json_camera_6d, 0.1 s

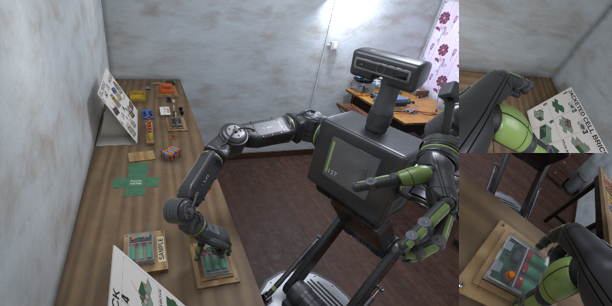R -47 304 893, -9 87 49, 96 -5 26, 57, tips 15 -3 125, 15 92 126, 6 45 62, -10 43 56, -22 42 51. L 224 90 440, -91 41 9, -20 -59 78, 96, tips 15 12 123, 21 -106 124, 4 -106 125, -13 -107 122, -28 -104 102. Base. Camera 755, 8 -86 -51
{"right": {"position": [-0.047, 0.304, 0.893], "rotation": [-0.251, -0.494, 0.832, 0.964, -0.051, 0.260], "gripper": 0.057, "thumb": [0.015, -0.003, 0.125], "index": [0.015, 0.092, 0.126], "middle": [0.006, 0.045, 0.062], "ring": [-0.010, 0.043, 0.056], "little": [-0.022, 0.042, 0.051]}, "left": {"position": [0.224, 0.090, 0.440], "rotation": [-0.374, -0.689, -0.621, -0.198, -0.595, 0.779], "gripper": 0.096, "thumb": [0.015, 0.012, 0.123], "index": [0.021, -0.106, 0.124], "middle": [0.004, -0.106, 0.125], "ring": [-0.013, -0.107, 0.122], "little": [-0.028, -0.104, 0.102]}, "base": [0.000, 0.000, 0.000]}

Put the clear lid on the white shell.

{"right": {"position": [-0.046, 0.297, 0.889], "rotation": [-0.234, -0.497, 0.836, 0.968, -0.043, 0.246], "gripper": 0.055, "thumb": [0.015, 0.000, 0.125], "index": [0.015, 0.092, 0.126], "middle": [0.006, 0.045, 0.062], "ring": [-0.011, 0.043, 0.055], "little": [-0.022, 0.042, 0.051]}, "left": {"position": [0.224, 0.090, 0.440], "rotation": [-0.374, -0.690, -0.620, -0.199, -0.594, 0.780], "gripper": 0.096, "thumb": [0.015, 0.012, 0.123], "index": [0.021, -0.106, 0.124], "middle": [0.004, -0.106, 0.125], "ring": [-0.013, -0.107, 0.122], "little": [-0.028, -0.104, 0.102]}, "base": [0.000, 0.000, 0.000]}
